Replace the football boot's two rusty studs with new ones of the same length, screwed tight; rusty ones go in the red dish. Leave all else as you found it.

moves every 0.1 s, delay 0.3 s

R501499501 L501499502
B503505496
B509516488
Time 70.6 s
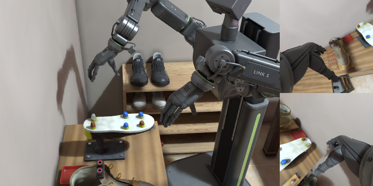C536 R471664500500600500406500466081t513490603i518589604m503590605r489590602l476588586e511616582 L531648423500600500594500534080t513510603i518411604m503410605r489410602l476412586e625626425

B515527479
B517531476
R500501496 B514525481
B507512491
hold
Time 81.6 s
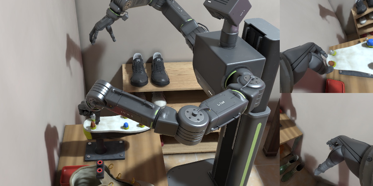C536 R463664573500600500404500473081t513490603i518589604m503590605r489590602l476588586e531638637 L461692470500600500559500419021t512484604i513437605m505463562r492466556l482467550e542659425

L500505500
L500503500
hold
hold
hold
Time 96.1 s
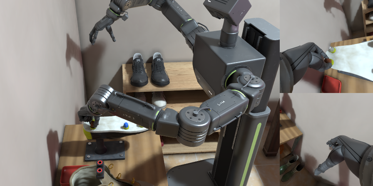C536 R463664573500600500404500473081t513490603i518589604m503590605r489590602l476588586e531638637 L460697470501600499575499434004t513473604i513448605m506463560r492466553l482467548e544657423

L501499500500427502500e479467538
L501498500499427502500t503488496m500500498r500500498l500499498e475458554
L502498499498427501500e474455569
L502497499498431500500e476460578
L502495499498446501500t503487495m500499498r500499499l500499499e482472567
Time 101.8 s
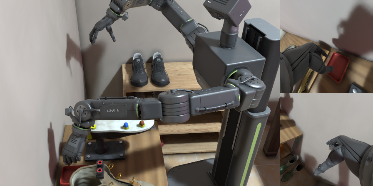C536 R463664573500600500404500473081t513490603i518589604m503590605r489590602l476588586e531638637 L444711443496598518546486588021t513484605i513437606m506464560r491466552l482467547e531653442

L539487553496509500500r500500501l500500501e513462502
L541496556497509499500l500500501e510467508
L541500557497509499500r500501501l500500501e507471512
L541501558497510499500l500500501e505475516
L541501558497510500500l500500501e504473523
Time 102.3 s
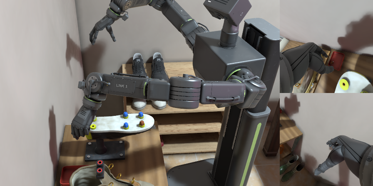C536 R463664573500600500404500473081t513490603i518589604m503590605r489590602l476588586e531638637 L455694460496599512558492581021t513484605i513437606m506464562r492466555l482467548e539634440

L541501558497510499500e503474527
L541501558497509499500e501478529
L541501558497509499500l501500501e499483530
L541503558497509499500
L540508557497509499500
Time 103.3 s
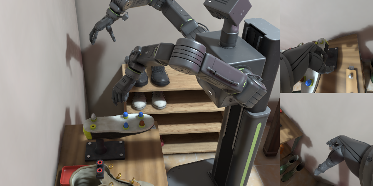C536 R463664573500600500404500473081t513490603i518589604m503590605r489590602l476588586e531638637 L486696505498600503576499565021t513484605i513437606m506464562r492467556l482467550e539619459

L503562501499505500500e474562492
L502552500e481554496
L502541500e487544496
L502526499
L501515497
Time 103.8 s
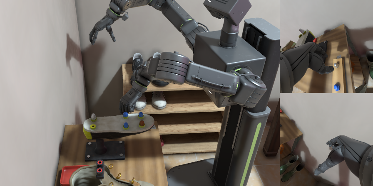C536 R463664573500600500404500473081t513490603i518589604m503590605r489590602l476588586e531638637 L491722512500600500582500557021t513484605i513437606m506464562r492467556l482467550e528640463

hold
L500503497
hold
L501500499
hold
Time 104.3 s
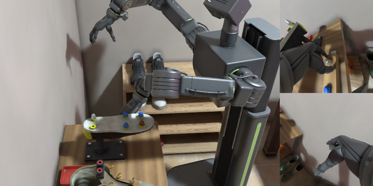C536 R463664573500600500404500473081t513490603i518589604m503590605r489590602l476588586e531638637 L491732511500600500583500556021t513484605i513437606m506464562r492467556l482467550e526647462

hold
L501501500500501500500t500494500i500508500
L501502499t500488500i500513500
L501502499t500488500i500511500
L501501499500501500500t500495500i501507499
L501498500t500497500i501505499
L501493500t500495498i501510497r500500499l500500499
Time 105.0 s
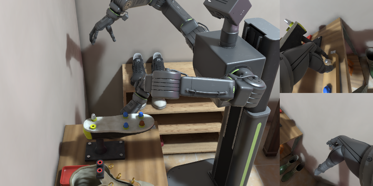C536 R463664573500600500404500473081t513490603i518589604m503590605r489590602l476588586e531638637 L491732511500600500583500556009t513477605i513445606m506464562r492467556l482467550e526648462

L501482500500499500500t501488496i502514496m500500498r500500498l500500498e504483501
L501469499500497500500t502484494i503517494m500500497r500500497e507471505
L502454499500493500500l501500498e511461507
L502442499500489500500t502484495m500500497r500500498l501500498e516454507
L500435498500484500500r500500498e519452508
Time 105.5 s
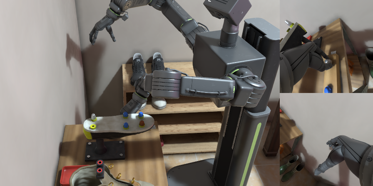C536 R463664573500600500404500473081t513490603i518589604m503590605r489590602l476588586e531638637 L490730511500600500583500555005t512475605i513450606m506464562r492467555l482467549e526646462

L497432495500481500500m500500497r500500498l500500498e522452510
L491436486500479500500e523455510
L483443475500478500500m500500497r500500498l500500498e523461508
L474455463500477500500e518472505
L468466454500476500500e512484504
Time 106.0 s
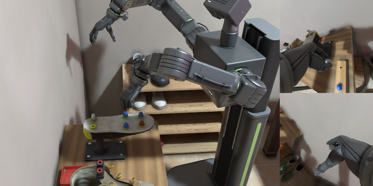C536 R463664573500600500404500473081t513490603i518589604m503590605r489590602l476588586e531638637 L490705510500600500571500571004t513474604i514450606m506463557r492467551l482467546e535624465

L464475449500476500500m500499498r500499498l500499499e505493504
L462480447500477500500e500499507
L461482446500479501500e496504509
L461485446499481501500e492509511
L464493448499483501500e487516510
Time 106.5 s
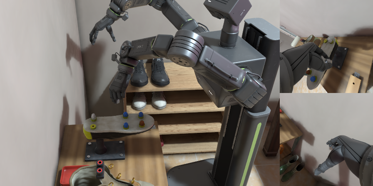C536 R463664573500600500404500473081t513490603i518589604m503590605r489590602l476588586e531638637 L479690496500600500546500589005t513474604i514450606m506463554r492467549l482467544e540617467

L468503453499487501500t503484495r500499499l500499499e483523507
L478515466499491501500e484525501
L488523481e487523496
L497521491e491516494
L501514495t502485495r499499500e495510494
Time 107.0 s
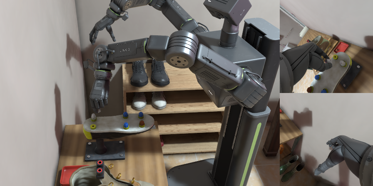C536 R463664573500600500404500473081t513490603i518589604m503590605r489590602l476588586e531638637 L462686473500600500520500598005t513474604i514450606m506462553r492466548l482465543e535622470

L502507497e497507495
L502503498e498504497
Le499503499
hold
hold
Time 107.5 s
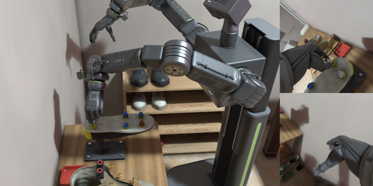C536 R463664573500600500404500473081t513490603i518589604m503590605r489590602l476588586e531638637 L460692470500600500517500599005t514474604i514450606m506462553r491465547l482465543e533626468

hold
L502503498
L501507497
L501509497
L501508498e496508496
L502506499
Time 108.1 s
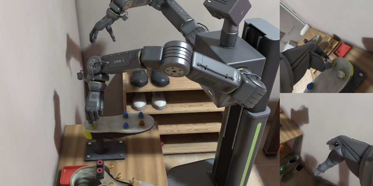C536 R463664573500600500404500473081t513490603i518589604m503590605r489590602l476588586e531638637 L460693470500600499517501599005t514474604i514450606m506462553r491464547l482465543e533627467

L502505499
hold
L501502499
hold
hold
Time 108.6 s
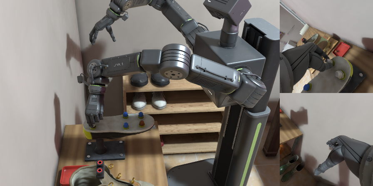C536 R463664573500600500404500473081t513490603i518589604m503590605r489590602l476588586e531638637 L460696469500600499517501599005t514474605i514450606m506462553r491464547l482465543e532629466

hold
L502502499500520500500e505497480
L502502499500539500500e513493460
L502502499501554499500e518499441
L502501499501559500500
L501501500501561500500e521513436
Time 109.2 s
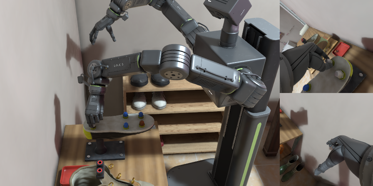C536 R463664573500600500404500473081t513490603i518589604m503590605r489590602l476588586e531638637 L460696469500600499521501598005t514474605i514450606m506462553r491464547l482465543e532628465

L501501500500562500500
L502501500500562500500
L502501500500558501500
L502501499501542501500
hold
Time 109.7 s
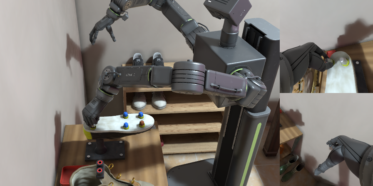C536 R463664573500600500404500472081t513490603i518589604m503590605r489590602l476588586e531638637 L460696469501600500590499544005t516474604i514450606m506462553r491464547l482465543e542631436

L502501499501509501500
hold
hold
hold
L503501500500501500500t499492498i501509498
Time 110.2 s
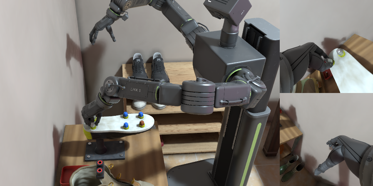C536 R463664573500600500404500473081t513490603i518589604m503590605r489590602l476588586e531638637 L460696469500600500600500501005t516473604i514449606m506462553r491464547l482465543e546635429

L503500501t499500500i500501500
Lt500501500i500499500
L502501501500499500500t500502500i500499499
Lt500503500i500499499
L502500498500500500500t500503500i500499499
L502499489t499506500i500493499m500501503r500500501l500501502
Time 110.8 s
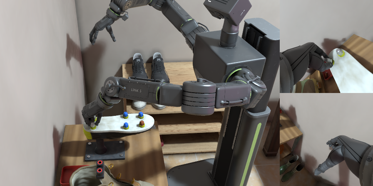C536 R463664573500600500404500473081t513490603i518589604m503590605r489590602l476588586e531638637 L460696469499600500600501500007t516474604i514446607m506462553r491464547l482465543e546635429

L503499479t498504500i499493499m500501506r500501505l501502503
L509499480t498503500i499496500m500501507l500501503
L516499491r500501502e511496491
L515499518t499501500i500501500m499500504r500500502l500500501e501491505
L507499539i500501500l500500501e488491519
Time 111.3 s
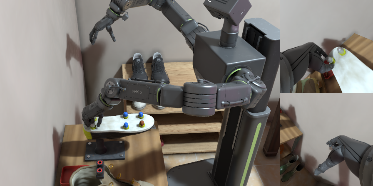C536 R463664573500600500404500473081t513490603i518589604m503590605r489590602l476588586e531638637 L460697467500600500600500500015t515479604i513441605m506463556r491465549l482466545e547636427

L488500538e477499527
L473500524i502506500r500500502l501500501e474507526
L474499489i501507500l501500501e487512508
L487500462i500502500l501500501e503512489
L512500460r500500501l500500501
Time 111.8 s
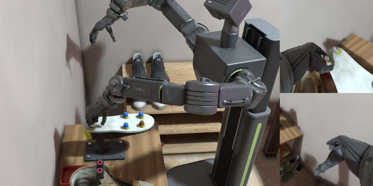C536 R463664572500600500404500472081t513490603i518589604m503590605r489590602l476588586e531638637 L463697472499600500600501500018t513481604i512435606m505464562r491466553l481466547e546634429

L530500476t495498500l500500501
L528500511t495495500l500500501
L515499538t499498500r500501501e493490514
L491499539
L474500524l500500501
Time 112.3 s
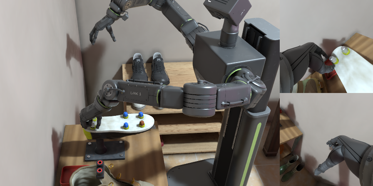C536 R463664573500600500404500473081t513490603i518589604m503590605r489590602l476588586e531638637 L460697464499600500600501500017t514482605i513441606m505464562r491466555l482467549e547636426

L475500489i501506499
L488500462i500502500
L512500460e518503477
L529500476e523493478
L528500510t494496499
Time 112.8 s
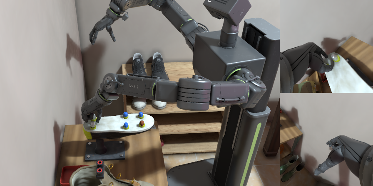C536 R462664573500600500404500473081t513490603i518589604m503590605r489590602l476588586e531638637 L457697472500600500600500500015t513480605i513441605m505464562r491467556l482467550e543637431

L515499538t499499500
L491499539
L474499524
L475500489i501506499
L488499462i500502500e503510490
